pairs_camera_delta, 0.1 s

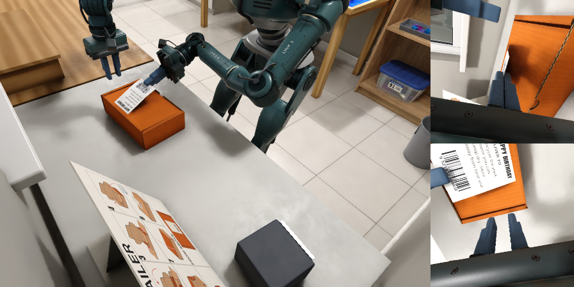R -314 -216 907, -4 70 71, -74 45 -49, 20. L -207 -188 917, -70 67 -27, 17 51 84, 0. Base. Camera 653, 5 -69 -72

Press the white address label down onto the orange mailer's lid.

R: position x=+30 y=+32 z=-15 rotation rx=-0.3 ry=-1.1 rz=-0.3 grip=+15 | L: position x=+3 y=+9 z=+14 rotation rx=+0.0 ry=+0.1 rz=+0.0 | base forward=+0 left=+0 turn_left=+0.0
